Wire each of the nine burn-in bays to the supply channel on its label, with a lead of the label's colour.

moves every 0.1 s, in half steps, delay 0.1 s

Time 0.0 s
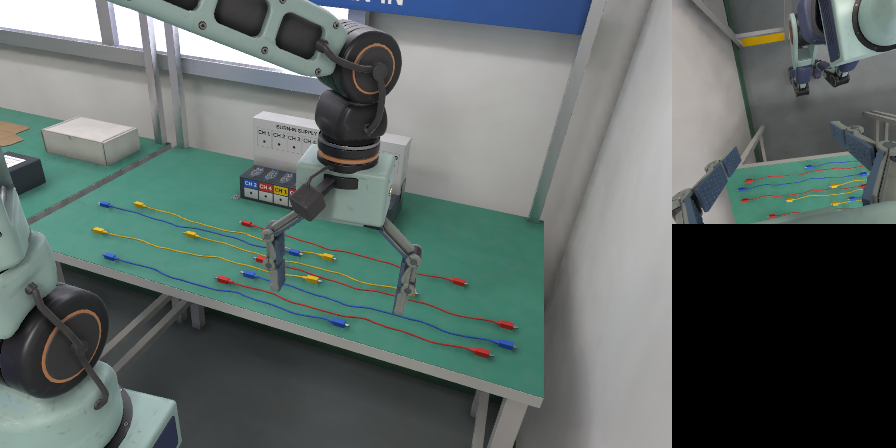C530 R506598371499600499403500522138e432502332

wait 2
Re507502488
Re510504478
Re512504478
hold
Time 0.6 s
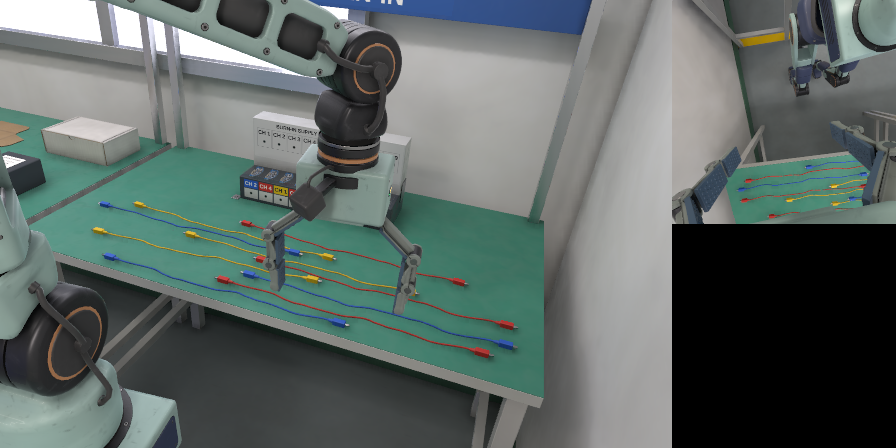C530 R506598371500600499403500522138e433503328

Re505502490
hold
hold
hold
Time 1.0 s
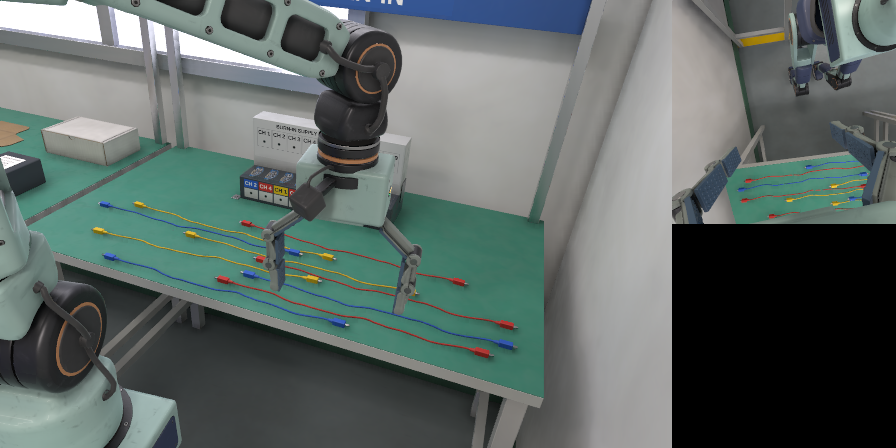C530 R506598371500600499403500522138e434503327

B507501497
B520504492
B535506487
B546508483
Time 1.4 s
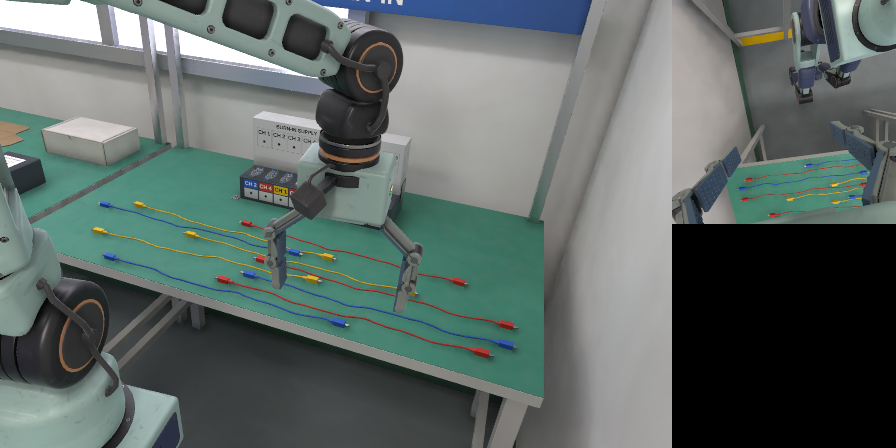C530 R507598377500600500403500525138e434503335

B553509480
B557510478
B557510478
B552509480
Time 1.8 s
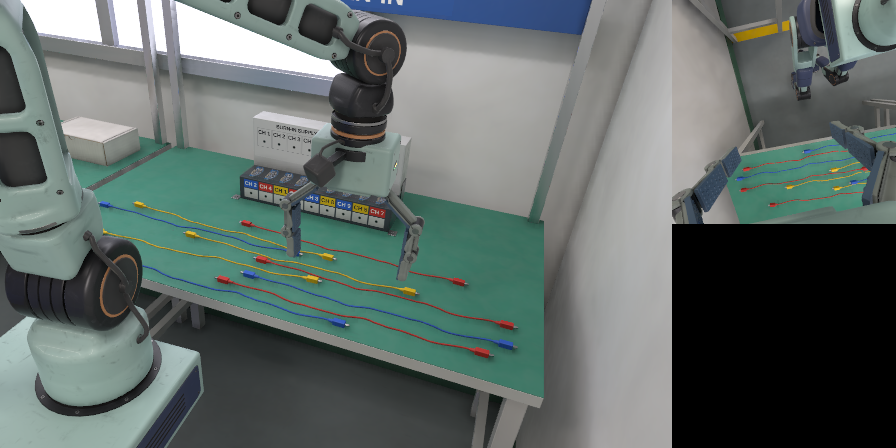C530 R511598393500600500405500530138e436503359

B542507484
B528504489
B514502494
hold
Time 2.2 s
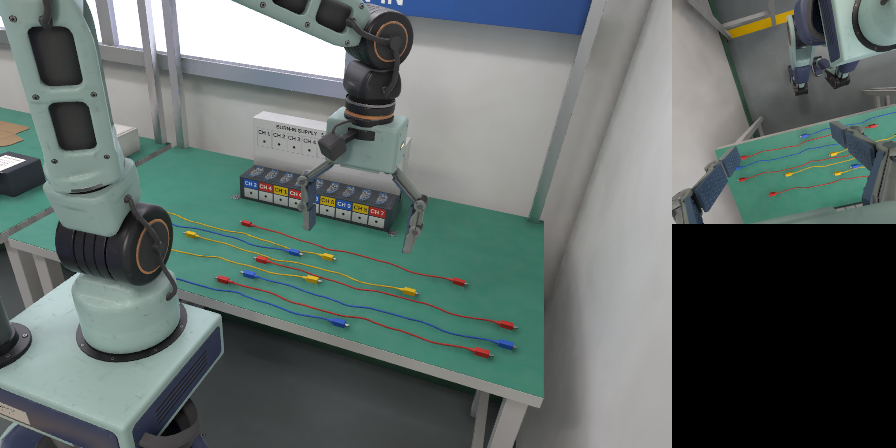C530 R514598407499600499406500534138e437503373

hold
hold
hold
hold
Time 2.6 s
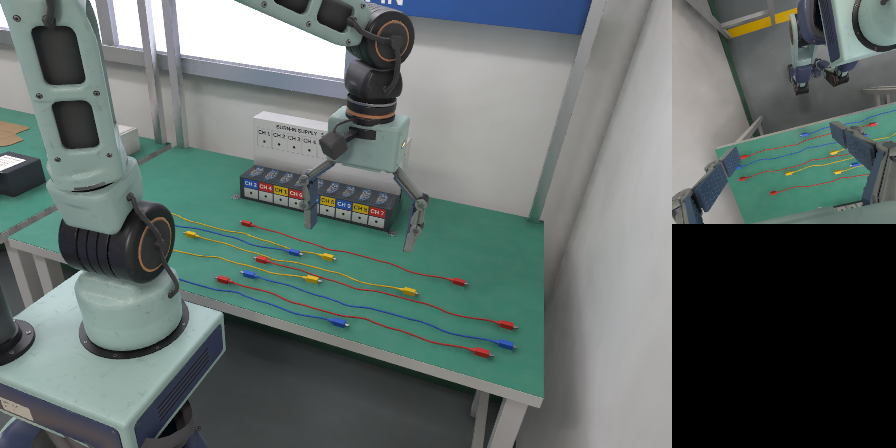C530 R514598406499600499406500534138e437503372

hold
R500506500e500506500
R500522500e500522500
R500538500e500536500
R500546500e501542502
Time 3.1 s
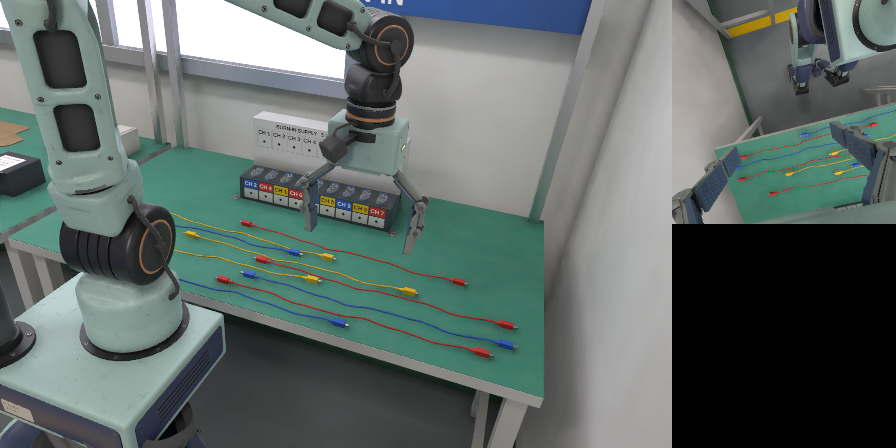C530 R514601406499600500406500534138e437507372

R500544500e501542502
R500536500e498542496
R500518500e498526496
hold
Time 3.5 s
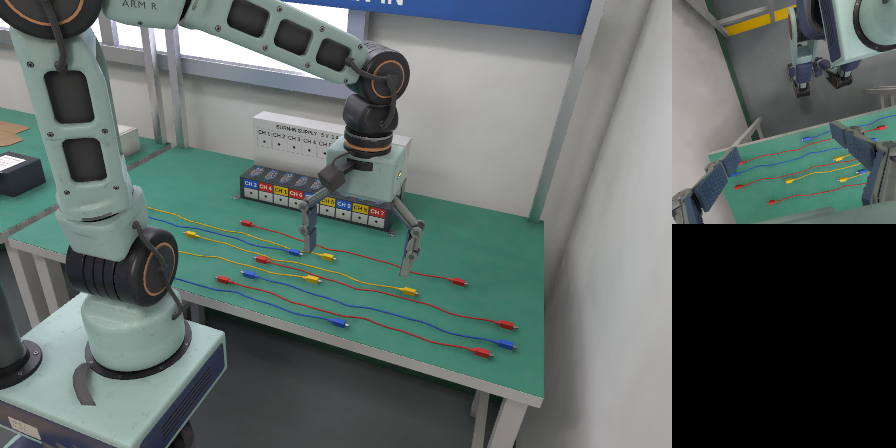C530 R514610406499600499406500534138e437515372

hold
hold
hold
R494502511502496499460
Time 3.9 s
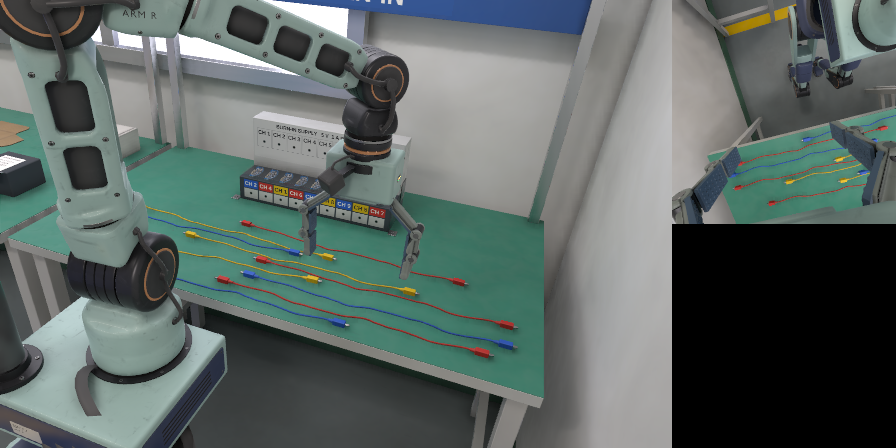C530 R514610406499600500406500534138e437515372

R486504528504490498460
R474508551506482498460
R465512570507476497460
R457512586510472498460
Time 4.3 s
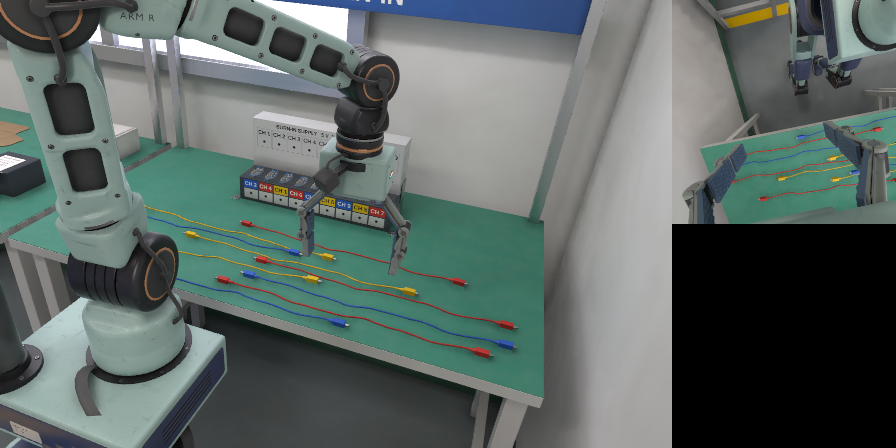C530 R510611414501600503403500525111e437515369

R455512592513470499460
R452514597513468501460
R452516597513466501460
R453514597513466501466
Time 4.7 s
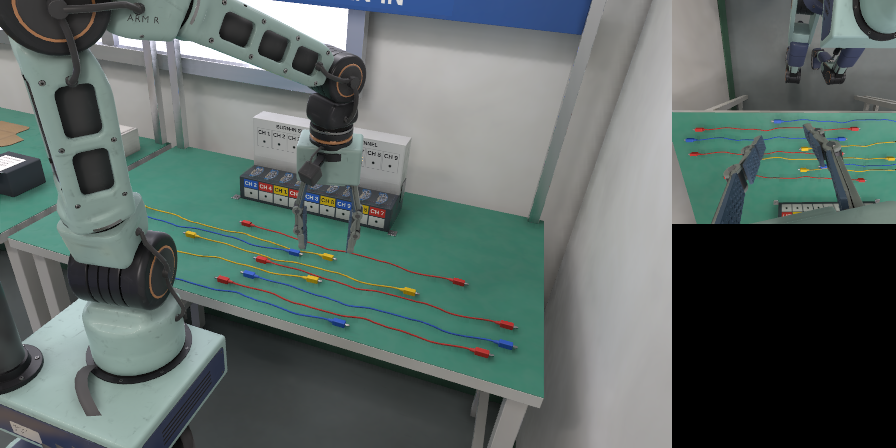C530 R500614434500599511400500502053e439515371

R454514594513468501500
R454514594514468503500
R454516596514468503500
R455514598515468504500
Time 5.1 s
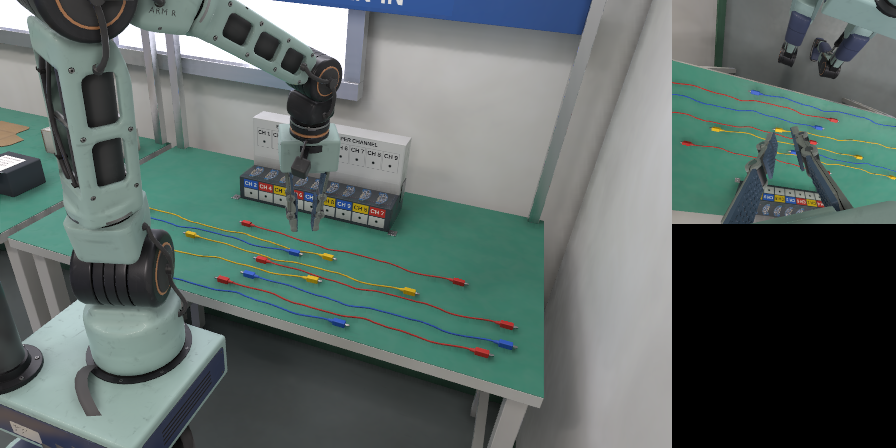C530 R490617455496598519403500477026e442514381

R455516598513468505500
R456520595513468505500
R456526595513468505500
R461534591511470506500
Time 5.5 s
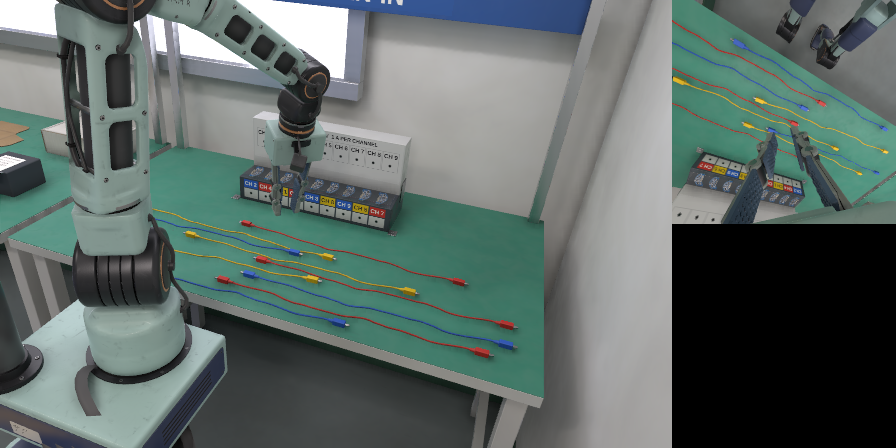C530 R480621476487596525411500455026e440514400

R462544588511470506500
R460552589511470506500
R462554588511472506500
R464554588510472509500
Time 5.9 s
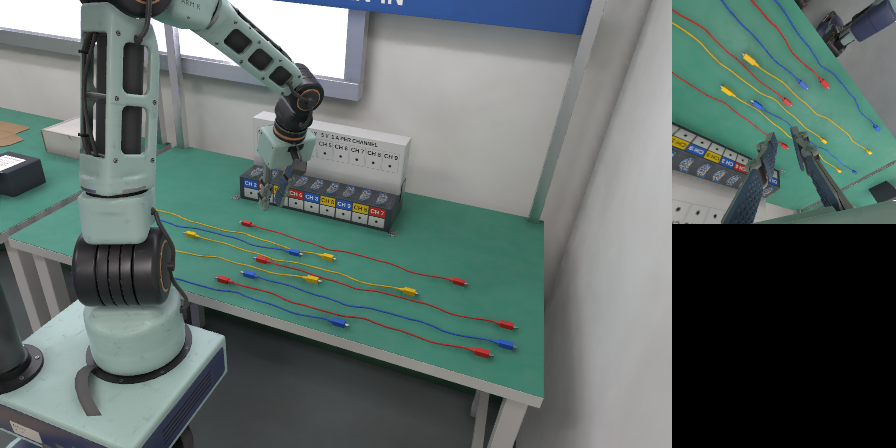C530 R470633497475593528425500434026e438520423

R465554585510472509500
R464554588510472509500e510554594
R464554588508472508500
R464552583508474508500
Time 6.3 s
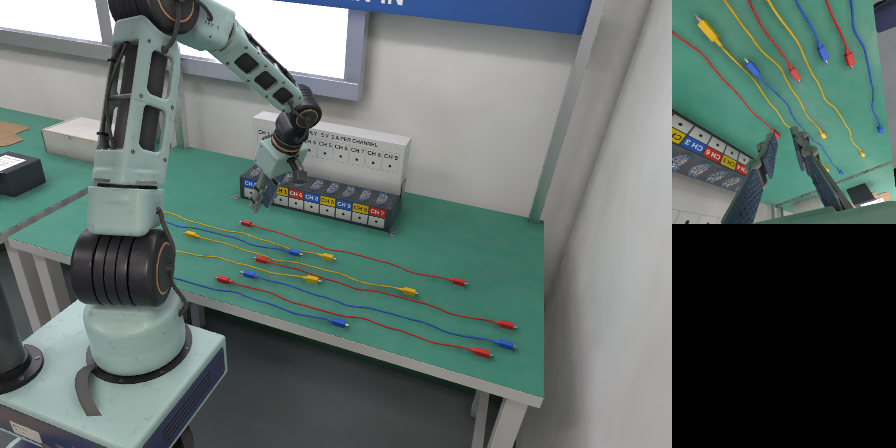C530 R463643513465590526439499421026e440531444

R470546572508478508500
R481530552507484506500
R488520533503490503500
R494508516503496501500
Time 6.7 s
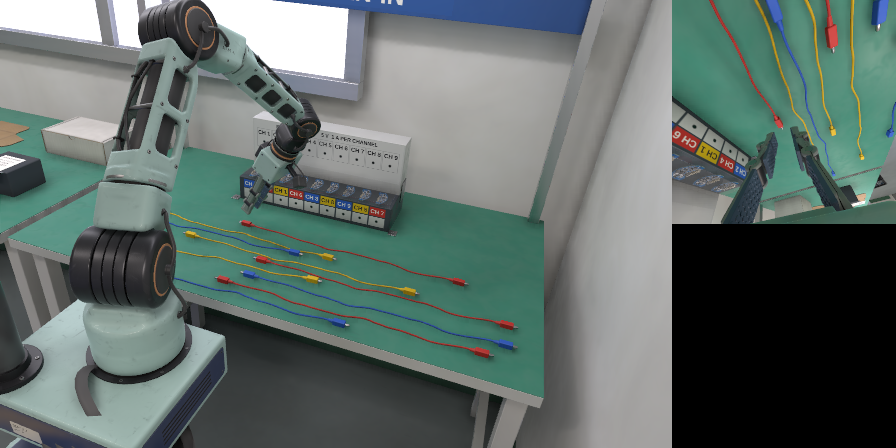C530 R457652527457587523452499412026e443540454

R499504507
hold
hold
hold
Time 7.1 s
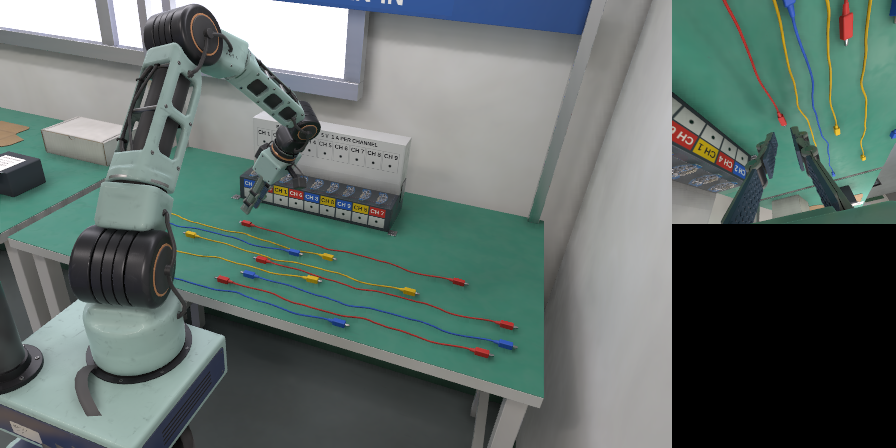C530 R457652529456587524453500412026e444541455

hold
R498506501500496500500
R496516502500494500500
R493530505500492500500
R492540506500490500500
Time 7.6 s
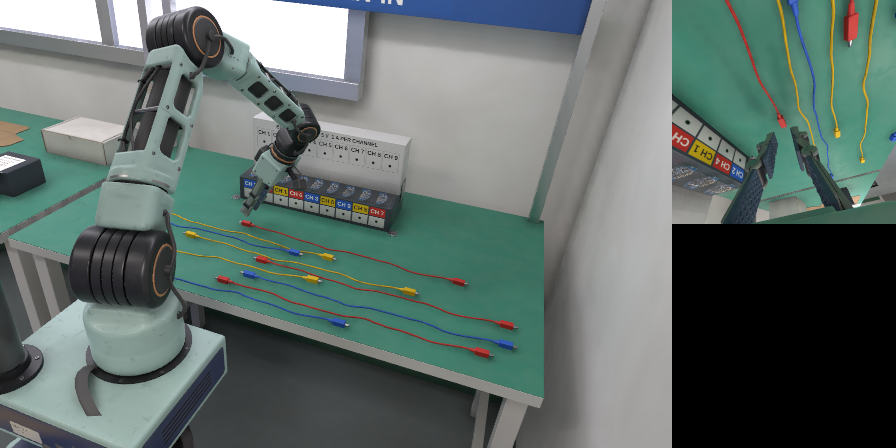C530 R456656529455587522456500410026e444543457

R493538505500492500500
R496532502501496502500
R498524501501498502500
R500520500
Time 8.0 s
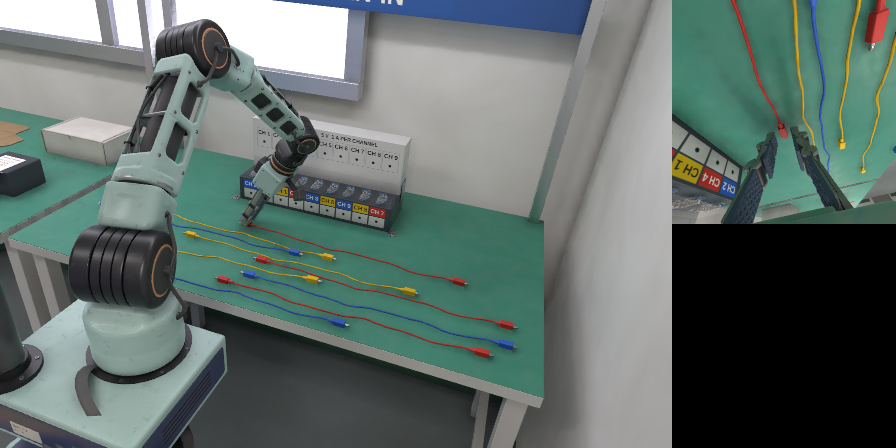C530 R455663529454586520460500408026e446548460

R501510502
hold
hold
R500500500499500498474
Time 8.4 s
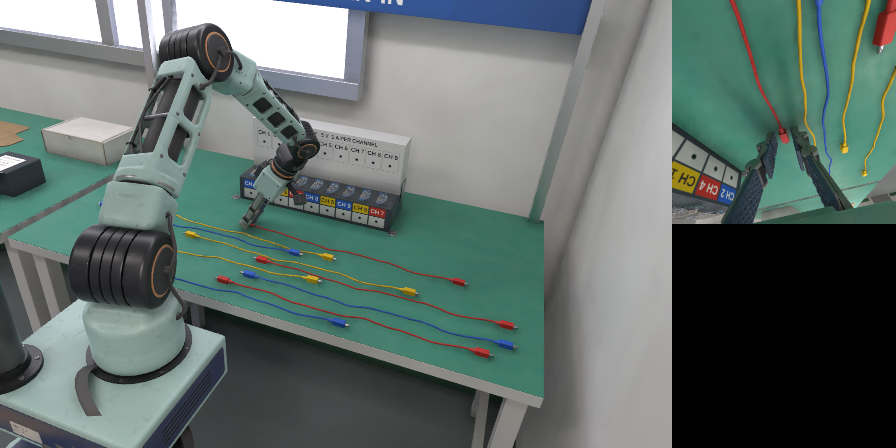C530 R455664530454586520460500408026e447548461

hold
hold
R500500500
hold
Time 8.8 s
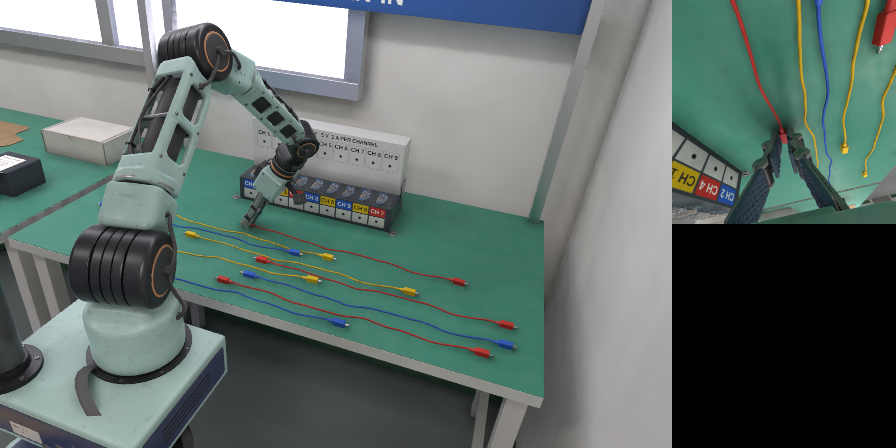C530 R455664530454587520460500408011e446548461

hold
hold
hold
R502488499501504502500e493494494
R506476498501510502500
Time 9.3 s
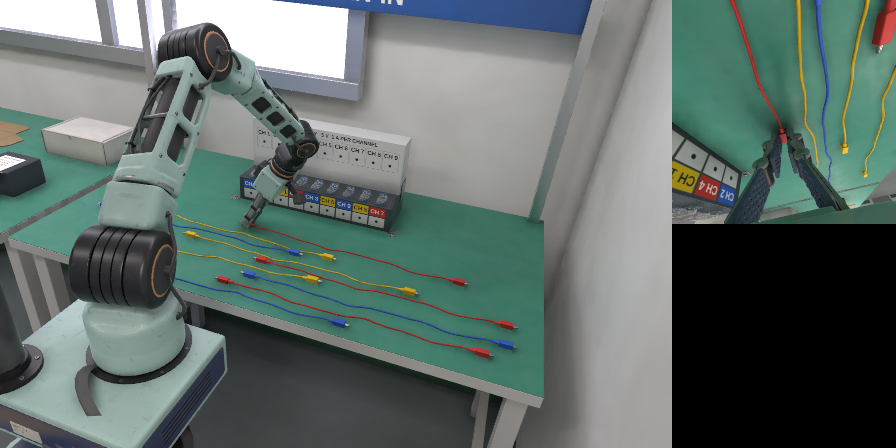C530 R455664530454586520459500409011e446548460

R510458493500518500500
R510446493500524500500
R506450498500530500500
R502464504500534500500
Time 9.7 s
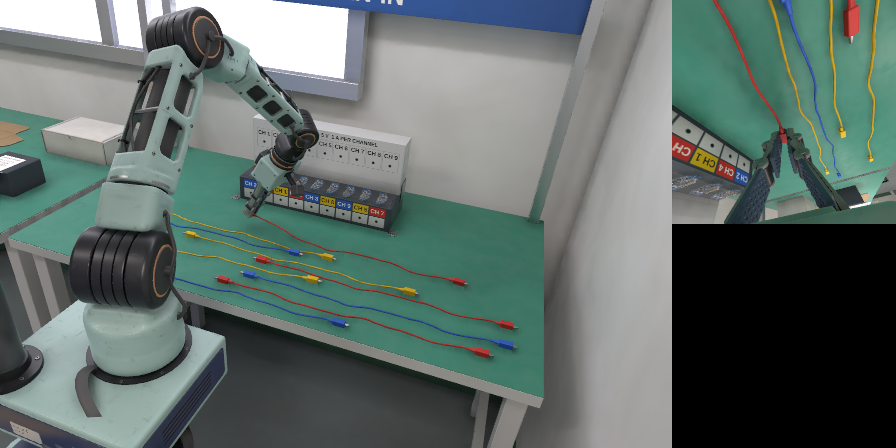C530 R457653529459586529443500418011e443540453

R498476510498534501500
R498480512498536501500
R496482511500536500500e469478479
R493486509500538500500
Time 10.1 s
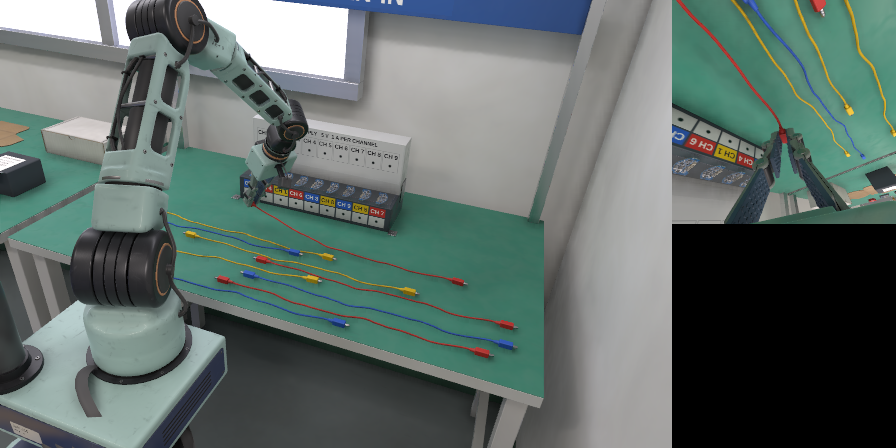C530 R457649531467586538423500436011e438534448

R494488511500538500500
R497492512500538500500
R497498512500536500500
R495504513500536500500
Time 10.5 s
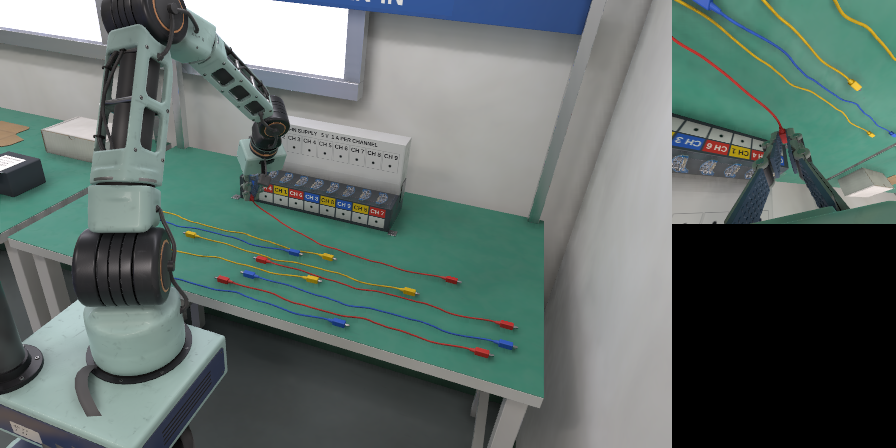C530 R456647533479586546409500460011e432531444

R493508514500538500500
R492512512500538500500
R495516513500536500500
R495516513500536500500e457512507
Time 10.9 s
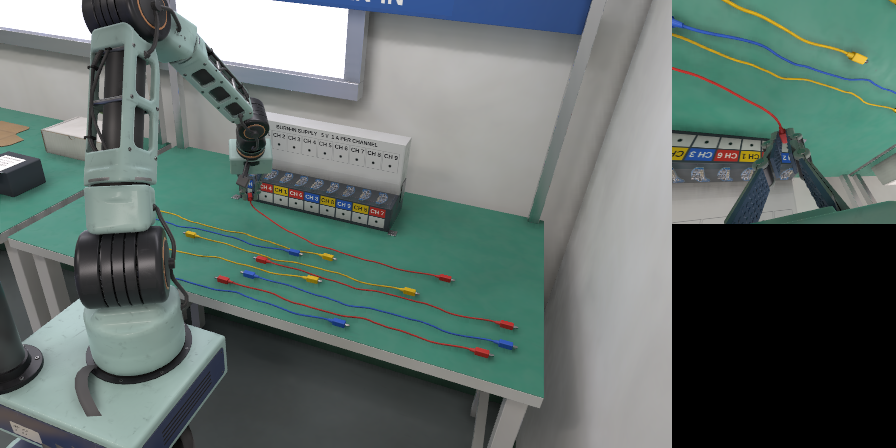C530 R455650536493586550401500487011e426531444

R493514514500536500500
R493516514499536498500
R498520520499536498500
R501524528500534500500
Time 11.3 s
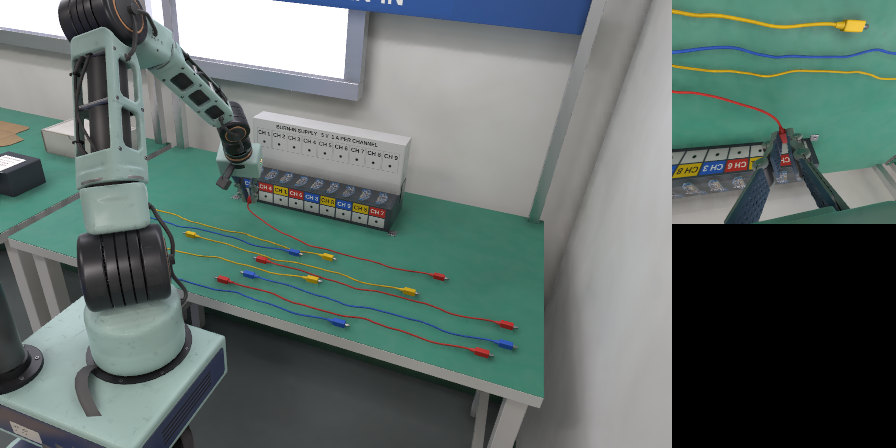C530 R454653540507587549401500514011e415536446

R507526536500530500500
R512528538500524500500
R512522532500518500500
R508514523501512502500
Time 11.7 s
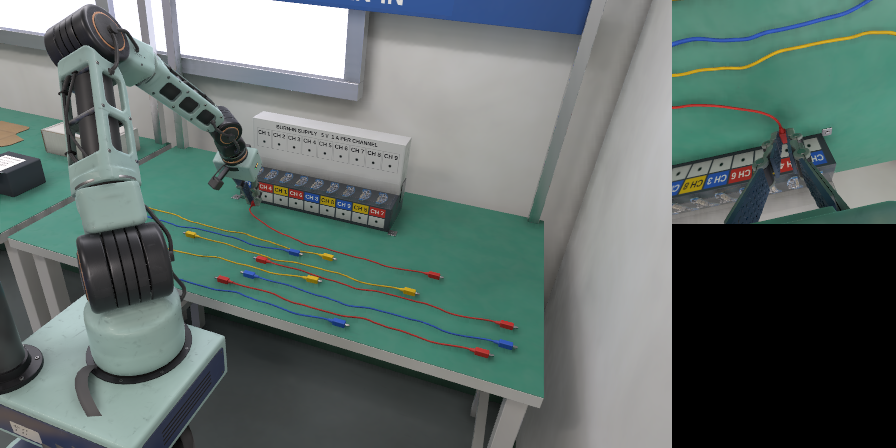C530 R456659547517587547405501533011e406547454

R504506514
R504504505502502499500
hold
hold
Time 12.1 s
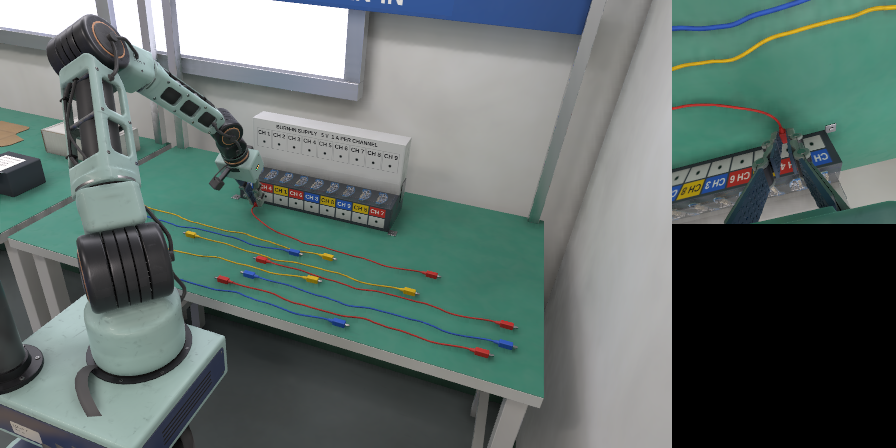C530 R456660549518586547406500535011e405549455

hold
R507496510498500501500
R512494519498502501500
R513498520
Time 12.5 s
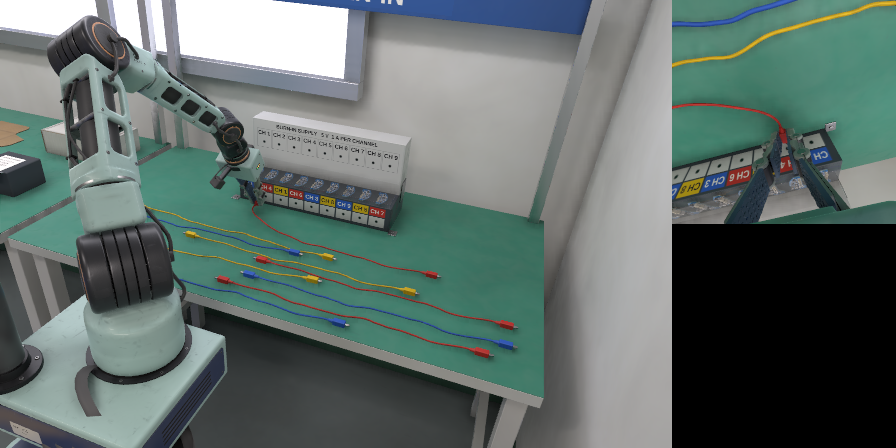C530 R458659551518587546407500536011e405550457

R508500518
R505500517
R506500515
R506500515
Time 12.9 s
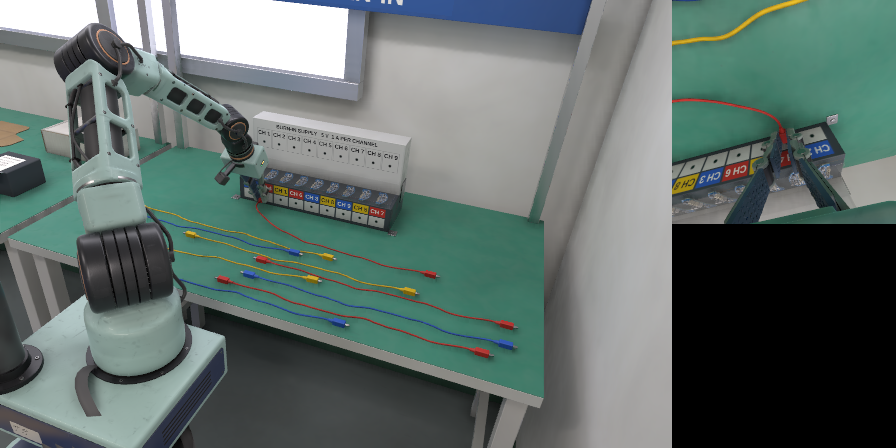C530 R459659554518587546407500536011e406553459

R506498515
hold
hold
R505498507
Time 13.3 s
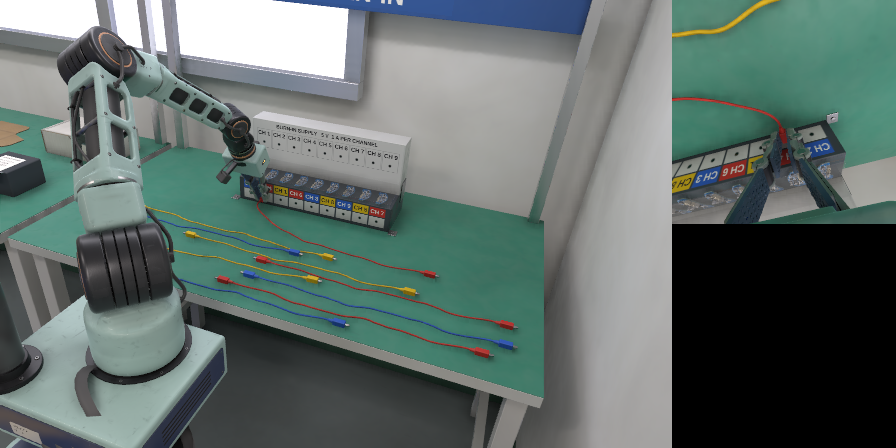C530 R459659555517587545407500535011e406554460

hold
R506498508
R507498517
R510498522e498518512
R510498522
R509498520
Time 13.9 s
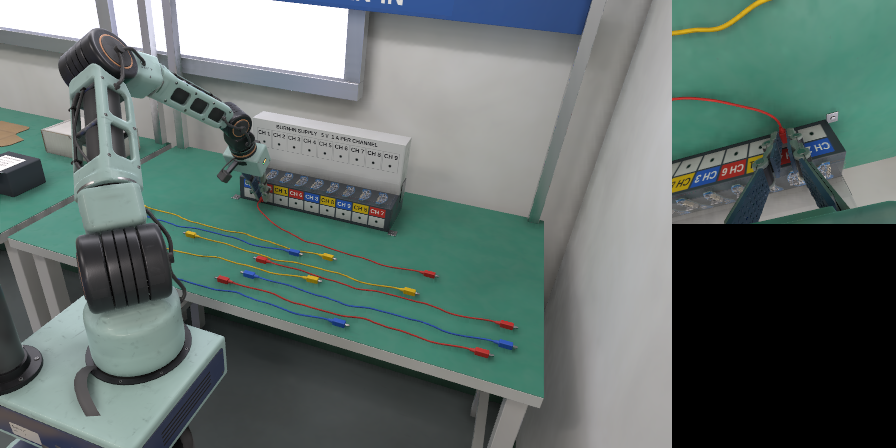C530 R460659556517588544407500536011e406556461

R507498510
R503498501
R501498497
R500498496
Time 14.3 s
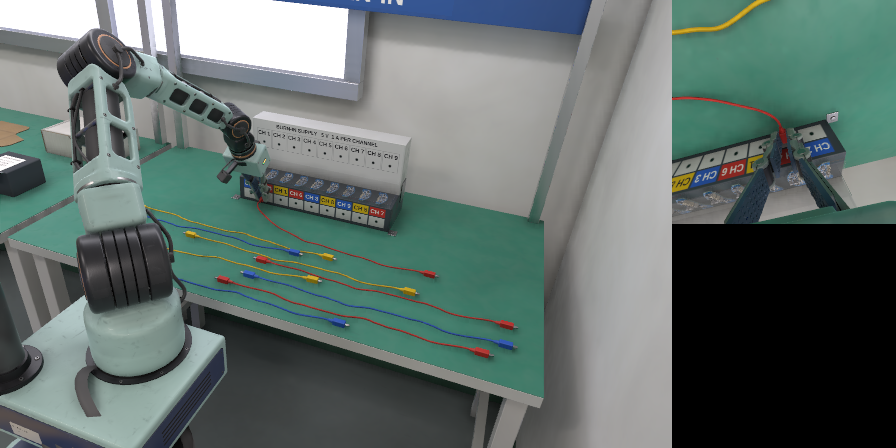C530 R460659556517587546407500536011e406554460

hold
hold
R501498497500500500515
hold
hold
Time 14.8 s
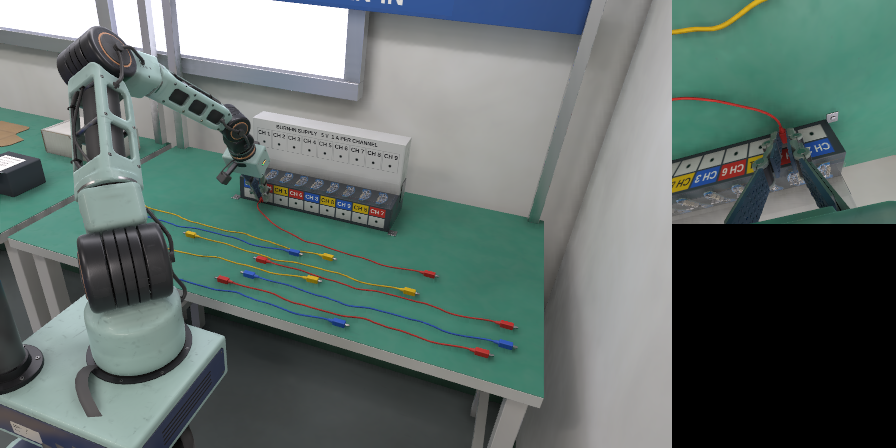C530 R460659556517587546406500535011e406554459

hold
hold
hold
hold
R499500498
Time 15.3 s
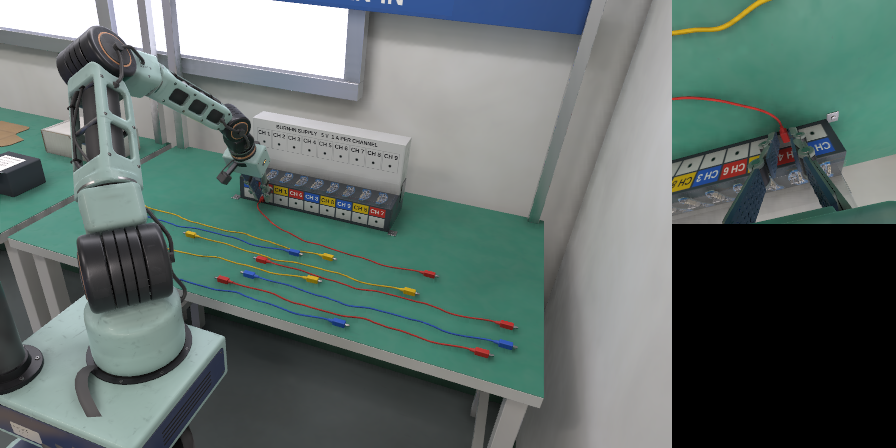C530 R460659555518587546407500536026e406553459

hold
hold
R498494496500502500500
R497482493500504500500
R499470483500510500500
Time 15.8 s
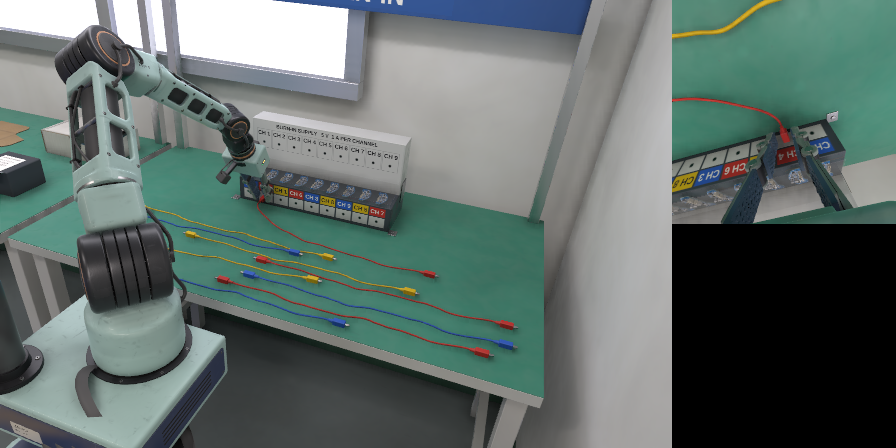C530 R459657555518587546407500537026e405553458

R504462470500520500500
R516466461500530500500
R526476454498536501500
R534486453498538501500
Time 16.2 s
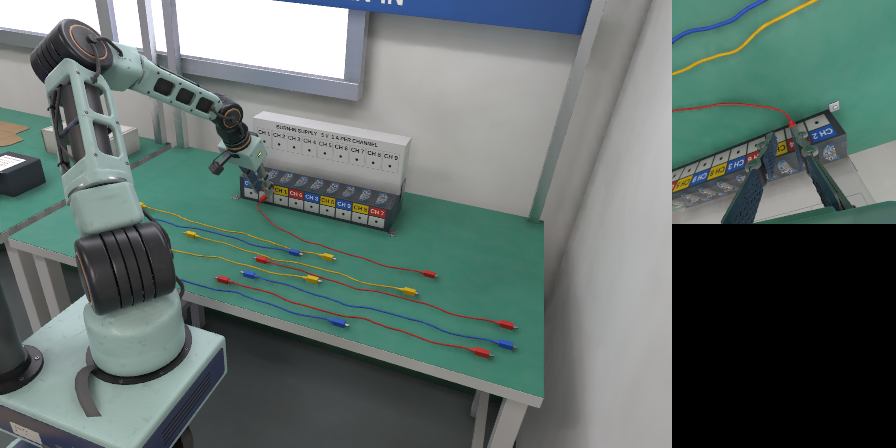C530 R462650547527587542416499555026e397551453

R536488452499538498500e456526493
R534490453499538498500
R537490454500540500500
R537494454500538500500
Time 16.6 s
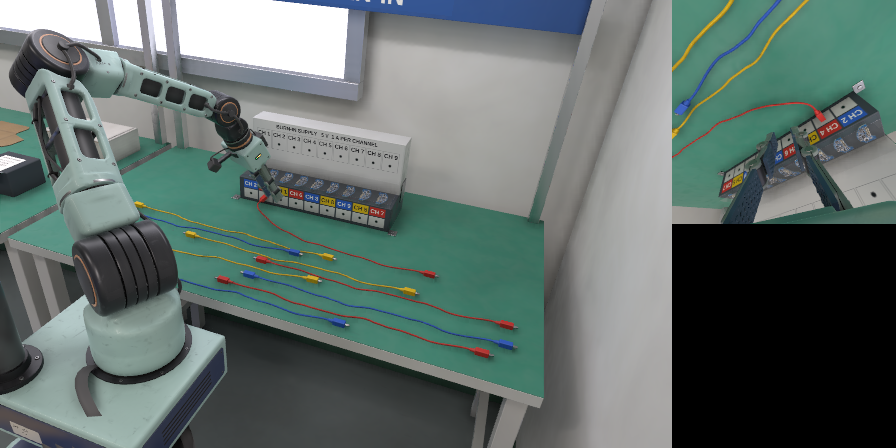C530 R470648536538587532436499577026e389556452

R538498453499538498500
R535502454497538499500
R537506454498538501500
R537508454500538500500e487540516
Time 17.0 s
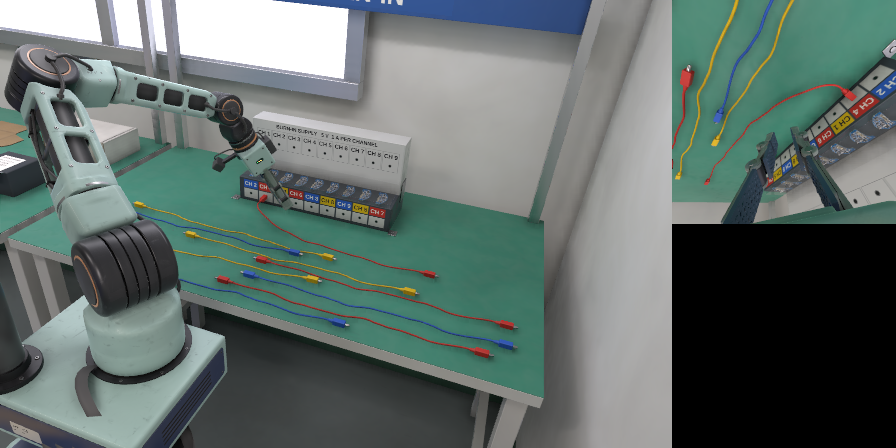C530 R478648526545587520460500592026e386562453

R538510453499538498500
R537510454499540498500
R538508453500540500500
R538508453498538501500
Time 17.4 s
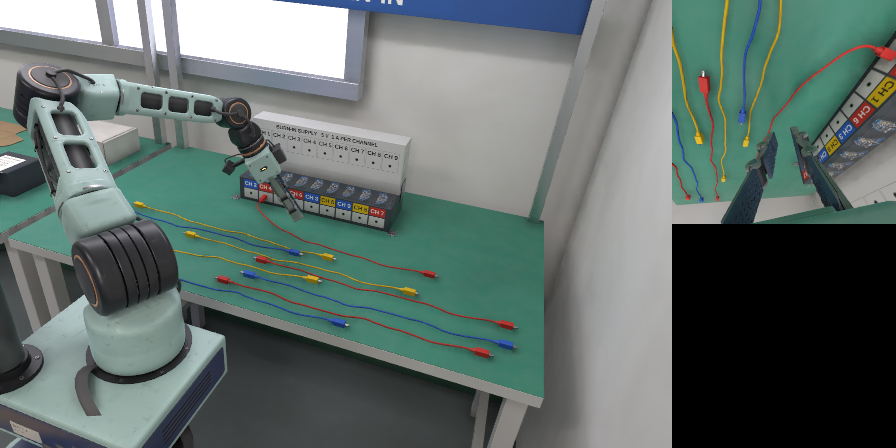C530 R486649516550587506489499599026e385570457

R538508453497538499500
R538508453499538498500
R538508453500538500500e520532526
R539508455500536500500
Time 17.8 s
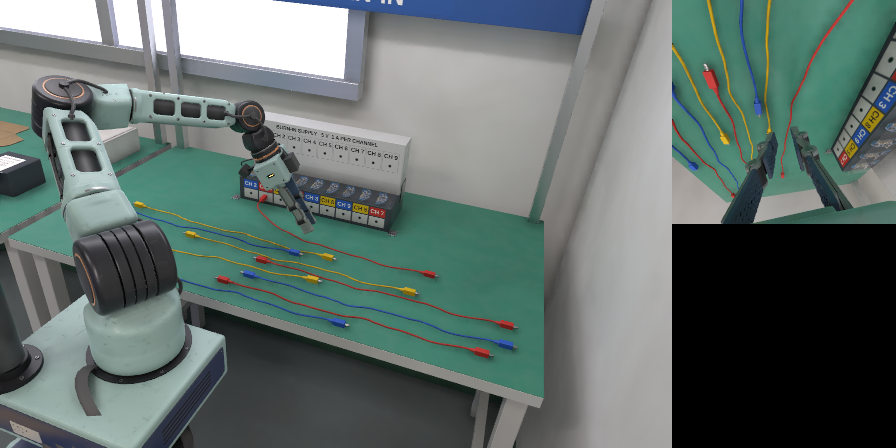C530 R494651505549587492517500599026e388576462

R536508458499536498500
R528504468499528498500
R519504479500518500500
R510502487500508500500
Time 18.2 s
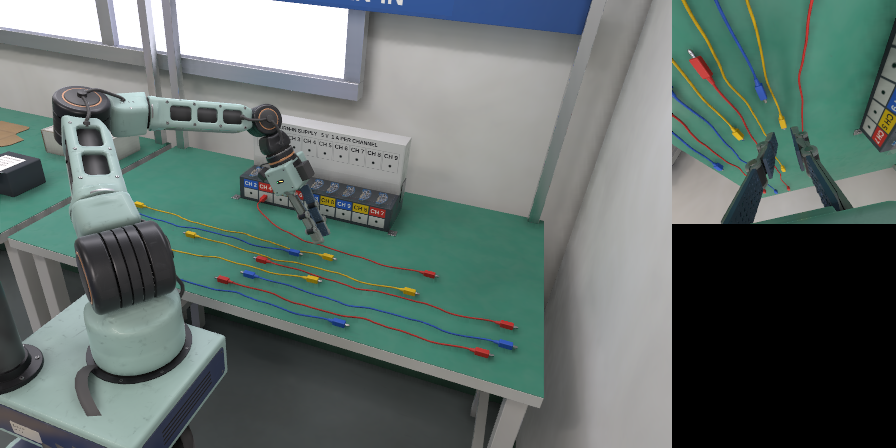C530 R501652498547586481538500593026e393580466

R504500494500504500500
hold
hold
hold
R501508502
